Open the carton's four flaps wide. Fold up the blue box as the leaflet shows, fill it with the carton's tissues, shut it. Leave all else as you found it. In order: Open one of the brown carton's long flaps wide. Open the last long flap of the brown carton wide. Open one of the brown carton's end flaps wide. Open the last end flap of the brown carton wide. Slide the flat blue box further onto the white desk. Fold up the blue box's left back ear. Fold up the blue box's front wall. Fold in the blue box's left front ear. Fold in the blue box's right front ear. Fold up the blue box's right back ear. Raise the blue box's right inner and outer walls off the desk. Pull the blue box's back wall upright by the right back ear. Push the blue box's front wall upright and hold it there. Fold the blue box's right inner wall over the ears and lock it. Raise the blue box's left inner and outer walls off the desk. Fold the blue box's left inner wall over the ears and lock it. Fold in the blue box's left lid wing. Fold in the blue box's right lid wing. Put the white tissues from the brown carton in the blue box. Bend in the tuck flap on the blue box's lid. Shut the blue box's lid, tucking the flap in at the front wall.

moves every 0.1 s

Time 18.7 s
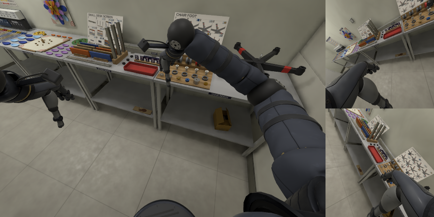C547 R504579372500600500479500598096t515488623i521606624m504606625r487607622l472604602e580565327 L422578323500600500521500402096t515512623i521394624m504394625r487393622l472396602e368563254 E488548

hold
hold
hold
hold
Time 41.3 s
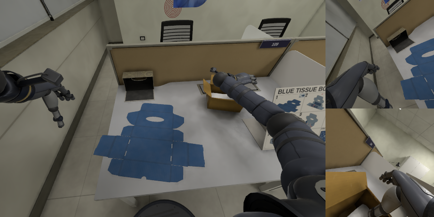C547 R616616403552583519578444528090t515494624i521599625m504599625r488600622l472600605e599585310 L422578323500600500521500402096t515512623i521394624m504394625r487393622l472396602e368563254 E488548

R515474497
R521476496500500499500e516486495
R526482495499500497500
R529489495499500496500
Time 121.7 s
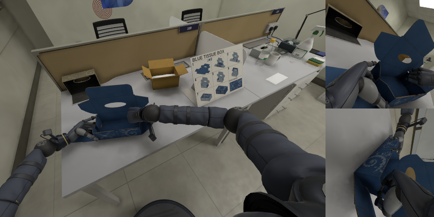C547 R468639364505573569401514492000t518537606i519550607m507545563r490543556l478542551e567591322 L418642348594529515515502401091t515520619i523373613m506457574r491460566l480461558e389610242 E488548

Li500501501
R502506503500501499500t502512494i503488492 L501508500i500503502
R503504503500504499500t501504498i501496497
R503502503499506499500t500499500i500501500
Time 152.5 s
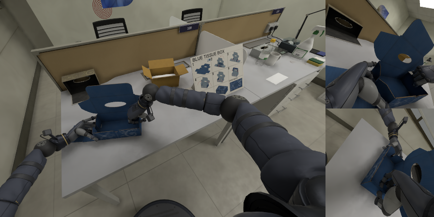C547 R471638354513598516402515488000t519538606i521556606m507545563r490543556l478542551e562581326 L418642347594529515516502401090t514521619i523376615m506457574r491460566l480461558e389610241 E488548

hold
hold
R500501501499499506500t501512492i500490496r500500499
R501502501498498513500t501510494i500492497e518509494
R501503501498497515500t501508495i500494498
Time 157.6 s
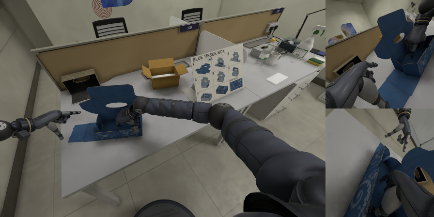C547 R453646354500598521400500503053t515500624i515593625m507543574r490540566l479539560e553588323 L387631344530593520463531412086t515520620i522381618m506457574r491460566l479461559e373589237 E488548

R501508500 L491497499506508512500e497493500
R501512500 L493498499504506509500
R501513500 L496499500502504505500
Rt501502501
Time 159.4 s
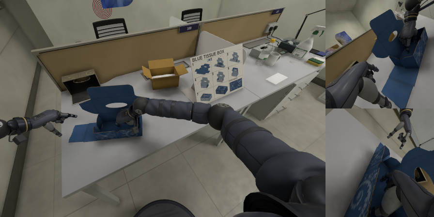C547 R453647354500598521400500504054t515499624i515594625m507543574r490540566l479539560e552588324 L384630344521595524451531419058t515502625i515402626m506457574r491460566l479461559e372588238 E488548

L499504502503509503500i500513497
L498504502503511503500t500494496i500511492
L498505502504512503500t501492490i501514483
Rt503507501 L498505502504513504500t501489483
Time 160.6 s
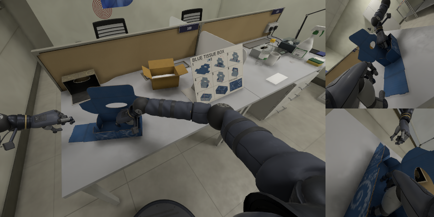C547 R453647354501598521400500504054t515499625i515594625m507543574r490540566l479539560e552588324 L383634344520593531412531463029t516483607i516422607m506457574r491460566l479461559e377591251 E488548

Rt503508501 L498505502504513504500
Rt503505501i501502500 L499505502504512504500
Rt501509501i500491500m500500499r500500499l500500499 L498508502503511505500
Rt501520501i501479500m500500497r500500497l500500497 L498511502502511506500
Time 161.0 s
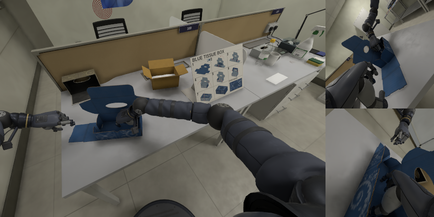C547 R453647354500598521400500504054t514499625i514593626m507543573r490540565l479539559e552588324 L382637345519593532405526481029t516483607i516422607m506457574r491460566l479461559e379590257 E488548

Rt502533499i502467498l501500497 L499517503501507508500
Rt503531499i503470498m500500497r500500497 L500522503499502510500
Rt504523498i503481498m500500497r500500497l501501497 L501523502498499509500
Rt504508499i501502500m500500497 L501518502498498507500
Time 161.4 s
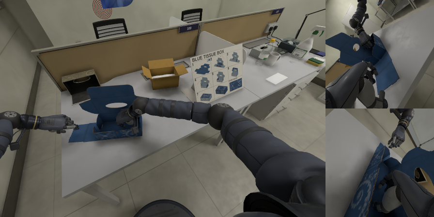C547 R453646354501598521400500504024t512515625i517566624m507543569r490540561l479539555e552588324 L382645345508595531402513484029t516483607i516422607m506457574r491460566l479461559e380592259 E488548

Rt504500500i499513502m500500497r500500497l500500498 L500512502499498504500
Rt504496500i499517502m500500497r500501497l500500498 L499506502
Rt504493500i499520502m500500497
Rt504491500i499522502m500501498l500501499
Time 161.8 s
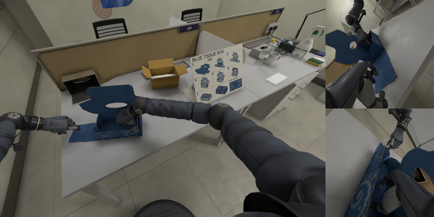C547 R453646354500598521400499503028t512514625i516569625m507543565r490541558l479540553e552588324 L382647345505595531402511483029t516483607i516422607m506457574r491460566l479461559e380592258 E488548

Rt503491500i499521501m500501500r499501500
Rt503490500i499520501m500500502r500500502l500501501
Rm500500503r500500503l500500502
Rt503491500i500512500m500500504r500500503l500499503 L499503502
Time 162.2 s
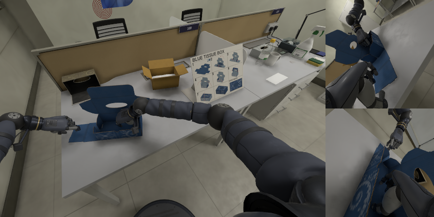C547 R452647354499598521400499503039t512510624i514584626m507544567r490541560l478540554e552589324 L382647345505595531402511483029t516483607i516422607m506457574r491460566l479461559e380592258 E488548

Ri500509499m500500504r500500503
Rl501499502
Rt504492500i501506500m500500502r500499502l501500502
hold
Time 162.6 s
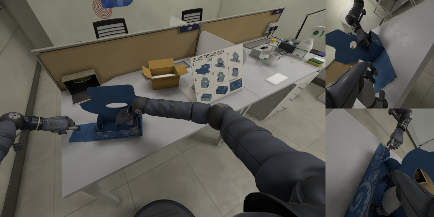C547 R452647354500598521400499503042t511509624i514589626m507544571r490541563l479539557e552588324 L382647345506595531402511483029t516483607i516422607m506457574r491460566l479461559e381592258 E488548

Rm500500502r500500501 L500503501500500501500
R504514501r500500501l500500501 L502508501499499502500
R504515501499500498500 L504513502499499502500
Rt504492500 L504512503
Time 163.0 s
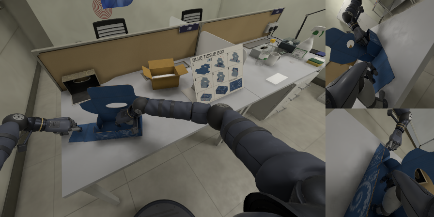C547 R452647354500598522400499503043t511508624i514589626m507544573r490540564l479539558e552589324 L383650345503595530402509482029t516483607i516422607m506457574r491460566l479461559e381593258 E488548

Rr500500501 L503510502
L505506502e498500498
L508505502
L507504502499500500500
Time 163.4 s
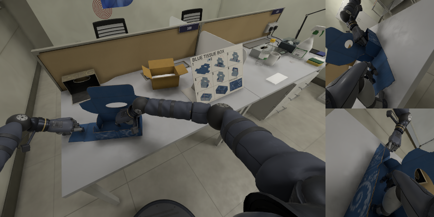C547 R452646354500598522400499503043t511508624i514589626m507544573r490540565l479539558e552588324 L385651346502595531402508482029t515483607i516422607m506457574r491460566l479461559e381593257 E488548

L506504502t501501500
hold
L502502502t502501500
L502498502
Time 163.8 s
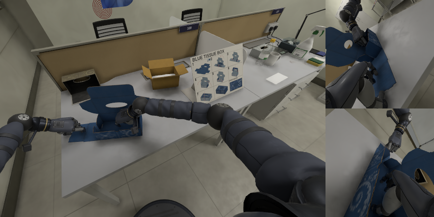C547 R452646354500598522400499503043t511508624i514589626m507544573r490540565l479539558e552588324 L386650346502595530402508482030t516484607i516422607m506457574r491460566l479461559e381593257 E488548

L503493501500501498500t502500500
L504488501501501495500
L505485502501502494500
L508483502501502493500
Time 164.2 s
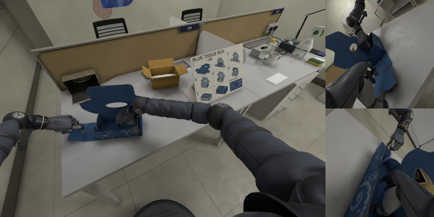C547 R452646354500598522400499503044t511507624i514589626m507544573r490540565l479539558e552588324 L388645346508595531402514484031t517486608i516422607m506457574r491460566l479461559e380593257 E488548

L510482503501502493500t501497499
L512485503
L509490503500501498500
L498496501500501497500t500496498
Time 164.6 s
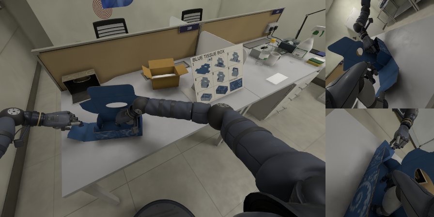C547 R452646354500598522400499503044t511507624i514589626m507544573r490540565l479539558e552588324 L390638346514594532403519486030t516484607i516422607m506457574r491460566l479461559e379592256 E488548

L486504500501501496500
L480516500t500499499
L482523500500500499500t500502500
L490517500
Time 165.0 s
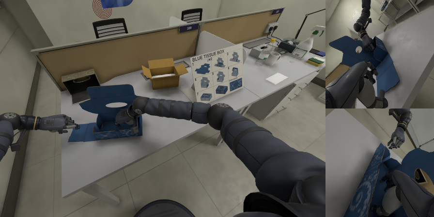C547 R452646354500598522400499503044t511508624i514589626m507544573r490540565l479539558e552588324 L384644345517593533404523487028t517482606i516422607m506457574r491460566l479461559e381592259 E488548

Lt499502501
hold
hold
L500511503498498508500
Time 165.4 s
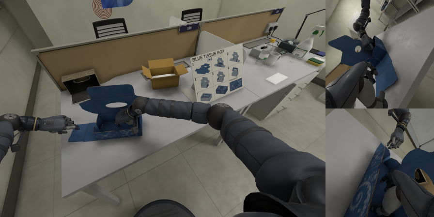C547 R452646354500598522400499503044t511508624i514589626m507544573r490540565l479539558e552588324 L383645345516593533403521486029t516484607i516422607m506457574r491460566l479461559e381592260 E488548

L500520504496496514500
L502518503497496511500
L503511502
L505506501
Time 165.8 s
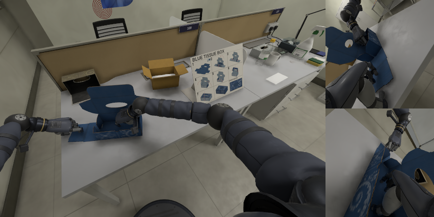C547 R452646354500598522400499503044t511508624i514589626m507544573r490540565l479539558e552588324 L384651345502595530402508482029t515484607i516422607m506457574r491460566l479461559e381593257 E488548

L507505502
L508505502
L508504502t501500500
L505504502
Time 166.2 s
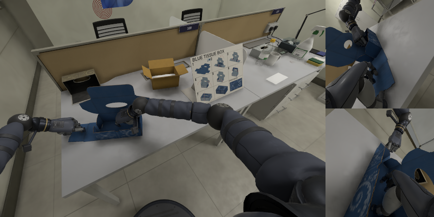C547 R452646354500598522400499503044t511508624i514589626m507544573r490540565l479539558e552588324 L386651346501595530402507482030t515484607i516422607m506457574r491460566l479461559e381594257 E488548

L503503502
L503499502t502499499
L504494502500501498500
L505489502501502495500t502499499e497495500
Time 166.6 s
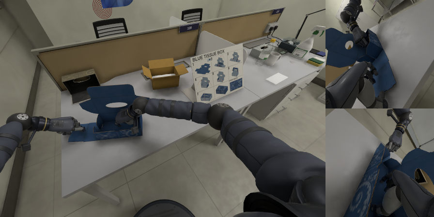C547 R452646354500598522400499503044t511507624i514589626m507544573r490540565l479539558e552588324 L387649346503595531402509482030t516485607i516422607m506457574r491460566l479461559e381594256 E488548

L506486502501502493500
L508484502501502493500t502498499
L511483502501502493500
L513485503t502497498
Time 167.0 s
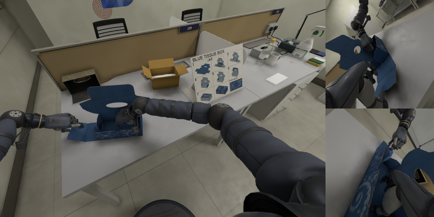C547 R452646354500598522400499503046t511505624i514589626m507544573r490540565l479539558e552588324 L389641346512594532403518485031t516485607i516422607m506457574r491460566l479461559e380592256 E488548

L511489503500501497500
L499494502500501497500t501497498
L486501500500501496500
L480513499
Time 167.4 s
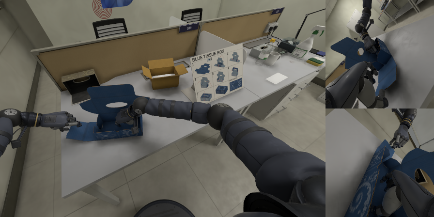C547 R452646354500598522400499503047t511504624i514590626m507544573r490540565l479539558e552588324 L387639345516593533403522486027t517481606i516422607m506457574r491460566l479461559e379591257 E488548

L481523499t499501500
L488519500t499502501
hold
L499502502500500500500
L499501502
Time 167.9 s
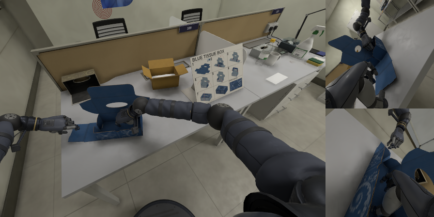C547 R452646354500598522400499503047t511504624i514590626m507544573r490540565l479539558e552588324 L383645345517593533403522486028t516483607i516422607m506457574r491460566l479461559e381592260 E488548

Lt500501500
L500503502
L502511502499499502500
L504518502499499503500
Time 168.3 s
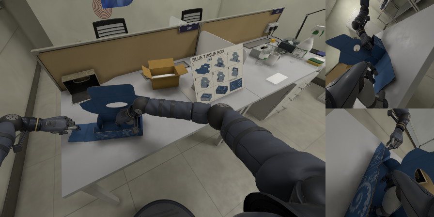C547 R452646354500598522400499503047t511504624i514590626m507544573r490540565l479539558e552588324 L384647345515594532403520486029t517484607i516422607m506457574r491460566l479461559e382593260 E488548

L507514502499499502500
L509505502500500500500
L509495502501501496500
L508486502502502492500
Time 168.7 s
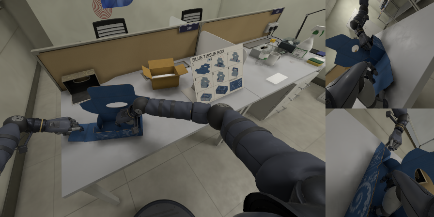C547 R452646354500598522400499503047t511504624i514590626m507544573r490540565l479539558e552588324 L387647345517593533404523486030t517484607i516422607m506457574r491460566l479461559e382594259 E488548

L511476502501503491500t499500500
L516468504501502493500
L521463505500500500500e489491489
L526463505498498507500
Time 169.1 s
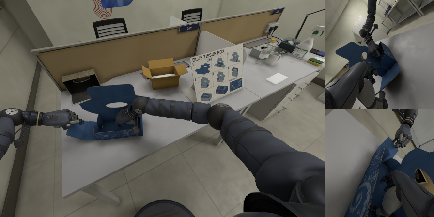C547 R452647354500598522400499503048t511504624i514589626m507544573r490540565l479539558e552589324 L395633346522592534404527488030t516484607i516422607m506457574r491460566l479461559e380593256 E488548

L534466506497496512500t500499500
L541471508497496514500
L547478509497496513500
L550488509497496511500
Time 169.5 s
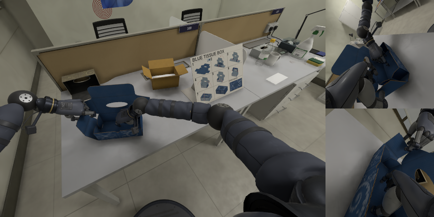C547 R452647354500598522400499503047t511504624i514590626m507544573r490540565l479539558e552589324 L413621348501595530402507481029t516483607i516422607m506457574r491460566l479461559e377588256 E488548

L550499509499498503500
L545508508501501495500
L533518505502504489500
L520522503503505486500
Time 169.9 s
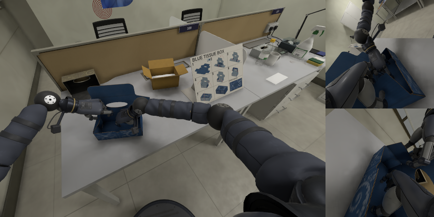C547 R452647354500598522400499503047t511504624i514590626m507544573r490540565l479539558e552588324 L430625351509594532402515484029t516483607i516422607m506456574r491460566l479461559e382593260 E488548

L507524501503504485500
L497520501502504486500
L485502500497505490500t501501500
L476481499492506494500
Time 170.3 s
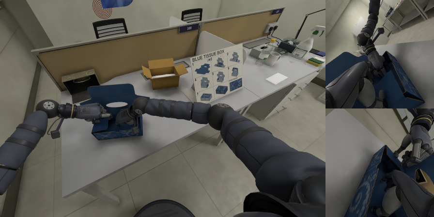C547 R452647354500598522400499503047t511504624i514590626m507544573r490540565l479539558e552589324 L429628350527592529405531490028t516483607i516422607m506456574r491460566l479461559e385598259 E488548

L471469498490506496500t501502500
L470468497490506498500e492475515
L473473498493504500500
L478480499497501502500t499500500
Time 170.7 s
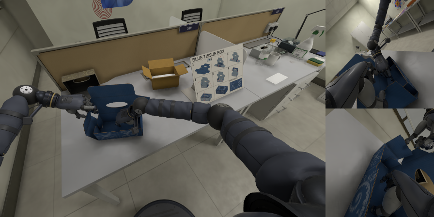C547 R452646354500598522400499503047t511504624i514590626m507544573r490540565l479539558e552588324 L417615348530594517405532493030t517484607i516422607m506456574r491460566l479461559e382589265 E488548

L488491499
hold
L499502502
hold
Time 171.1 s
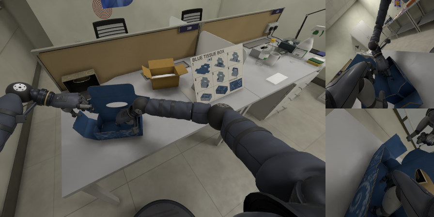C547 R452647354500598522400499503047t511504624i514590626m507544573r490540565l479539558e552588324 L415613347529594517405531493030t516484607i516422607m506456574r491460566l479461559e381587264 E488548

L497501502
L486499499500500498500
L473498495500500496500
L461502492500501495500
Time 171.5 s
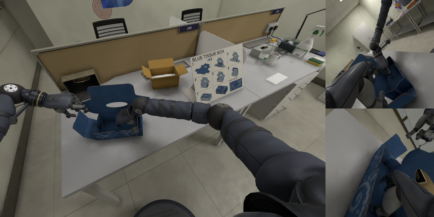C547 R452647354500598522400499503047t511504624i514590626m507544573r490540565l479539558e552588324 L408612345533593517406534493030t516484607i516422607m506456574r491460566l479461559e380586263 E488548

L455507492500501495500
L454514494500501496500
L458521496500501497500
L469529498
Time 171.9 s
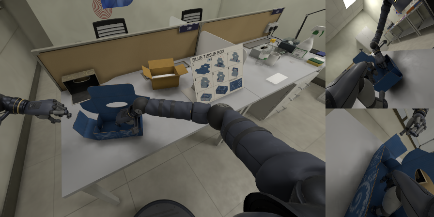C547 R452647354500598522400499503047t511504624i514590626m507544573r490540565l479539558e552588324 L390618342539591518409540495030t516484607i516422607m506456574r491460566l479461559e380584265 E488548

L482534500500500499500
L494532501
L501525502
L503515503
